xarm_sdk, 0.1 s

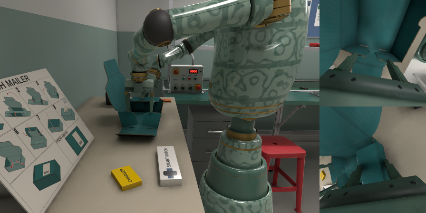R 446 -177 80, 38 36 -85, -4 -91 -40, 63. L 440 38 90, 1 0 -100, -100 3 -1, 85. Base. Camera 334 938 361, 2 -96 -28, -100 -3 1
right.set_servo_cartesian([446.0, -176.7, 79.8, -154.6, -19.5, -11.5])
right.set_gripper_position(486)
left.set_servo_cartesian([439.7, 38.4, 89.6, -179.7, 0.1, -91.6])
left.set_gripper_position(657)
base.move(0.0, 0.0, 0.0)

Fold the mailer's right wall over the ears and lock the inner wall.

right.set_servo_cartesian([446.4, -176.7, 78.9, -154.7, -19.5, -11.4])
right.set_gripper_position(485)
left.set_servo_cartesian([439.1, 38.8, 81.2, -179.2, -0.1, -91.6])
left.set_gripper_position(595)
